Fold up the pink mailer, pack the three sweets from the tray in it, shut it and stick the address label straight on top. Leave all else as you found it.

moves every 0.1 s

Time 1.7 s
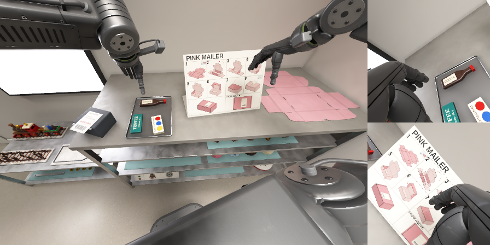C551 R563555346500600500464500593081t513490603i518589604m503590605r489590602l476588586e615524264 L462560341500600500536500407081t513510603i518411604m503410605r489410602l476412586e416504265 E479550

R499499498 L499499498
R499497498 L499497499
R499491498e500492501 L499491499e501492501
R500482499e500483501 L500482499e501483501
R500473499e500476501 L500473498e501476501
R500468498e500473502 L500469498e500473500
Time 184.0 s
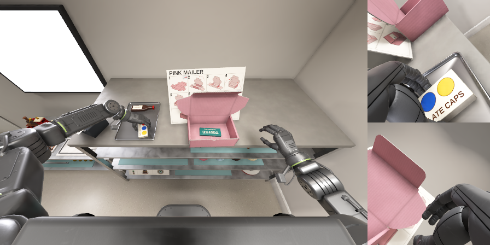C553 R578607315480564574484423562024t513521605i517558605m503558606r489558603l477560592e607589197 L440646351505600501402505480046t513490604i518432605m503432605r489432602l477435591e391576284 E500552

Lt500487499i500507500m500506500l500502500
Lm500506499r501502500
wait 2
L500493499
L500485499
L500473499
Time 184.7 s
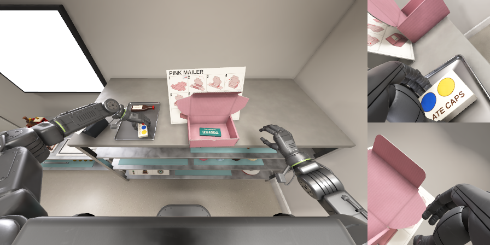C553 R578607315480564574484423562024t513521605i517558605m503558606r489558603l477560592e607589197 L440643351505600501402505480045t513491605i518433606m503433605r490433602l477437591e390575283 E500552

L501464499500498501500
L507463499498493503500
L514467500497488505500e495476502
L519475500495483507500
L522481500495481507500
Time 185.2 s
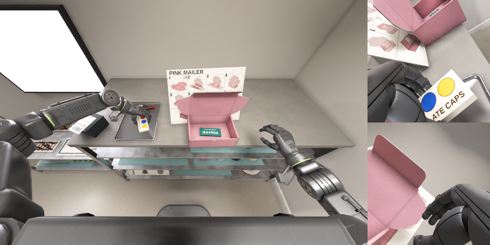C552 R578607316480564574484423562024t513521605i517558605m503558606r489558603l477560592e607589197 L443631351500600498405499469045t513491605i518433606m503433605r490433602l477437591e388567284 E500552

L523486500494480507500
L523489500494479507500
L523490500495479508500
L523491499496479507500
L523491499497479506500
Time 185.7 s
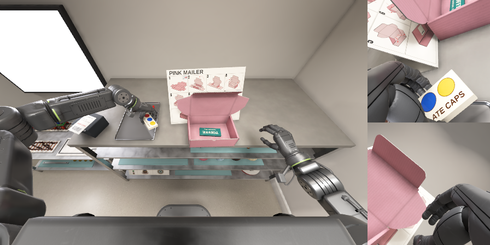C553 R578607315480564574484423562024t513521605i517558605m503558606r489558603l477560592e607589197 L453626351491599489419486443045t513491605i518433606m503433605r490433602l477437591e391561289 E500552

L524491498498478505500
L525491496500477504500
L525490493502477503500e510489510
L525491491505478501500t499487498m501505499r499501500e508490508
L525491489507479499500e508494507
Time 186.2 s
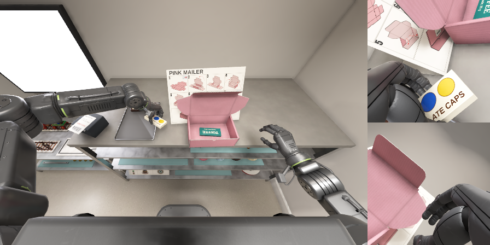C553 R578606315480564574484423562024t513521605i517558605m503558606r489558603l477560592e607589197 L464622349489599487445483419045t513491605i518433606m503433605r489432602l477437591e395556293 E500552

L524492488509479497500
L524492487511480496500
L523492486512481496500
L523492486512481496500
L524492486512481496500
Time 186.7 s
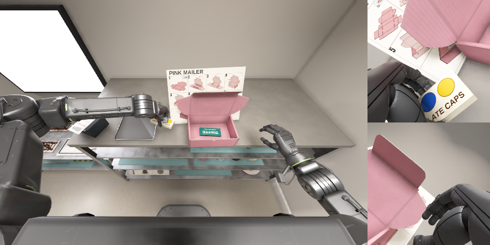C553 R578607315480564574484423562024t513521605i517558605m503558606r489558603l477560592e607589197 L474619344496600500469499405045t512491604i518433606m504433605r489432602l477437591e398558295 E500552

L527493487512481496500
L533493488512481495500e531504520
L541495489511482496500e545495527
L549497494508487497500e558482531
L554501499503492498500e566473530
